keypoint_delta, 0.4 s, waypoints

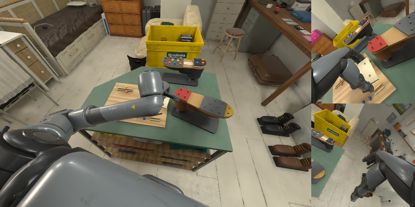R 477 83 229, 0 100 0, 36 0 93, 96, tips 17 -13 122, 29 106 123, 6 107 125, -18 107 121. L 33 449 367, 1 100 1, -32 1 -95, 76, tips 16 2 124, 28 -90 124, 6 -90 125, -13 -42 56. Base. Head 21 53. Camera 1365, 0 79 61, 100 0 0

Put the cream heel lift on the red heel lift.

R500500500 L566456532496499516505500481t500492501i500503500m500504500r500500501 B500500500
